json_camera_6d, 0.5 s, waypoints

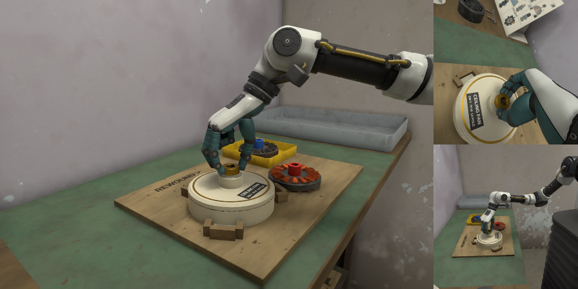R 28 40 544, 3 96 28, -98 8 -19, 27, tips 14 26 124, 24 68 125, 6 68 125, -10 40 58, -21 40 53. Base. Camera 295, -3 -96 -29
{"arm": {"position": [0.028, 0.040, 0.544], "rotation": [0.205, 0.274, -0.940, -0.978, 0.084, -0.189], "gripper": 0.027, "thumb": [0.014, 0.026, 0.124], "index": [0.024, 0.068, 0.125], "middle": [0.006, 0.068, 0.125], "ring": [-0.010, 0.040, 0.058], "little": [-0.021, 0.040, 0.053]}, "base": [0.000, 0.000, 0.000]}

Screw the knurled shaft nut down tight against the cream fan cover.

{"arm": {"position": [0.026, 0.040, 0.544], "rotation": [-0.714, 0.216, -0.666, -0.700, -0.187, 0.689], "gripper": 0.012, "thumb": [0.019, 0.054, 0.115], "index": [0.022, 0.054, 0.121], "middle": [0.005, 0.054, 0.120], "ring": [-0.010, 0.042, 0.057], "little": [-0.021, 0.041, 0.052]}, "base": [0.000, 0.000, 0.000]}
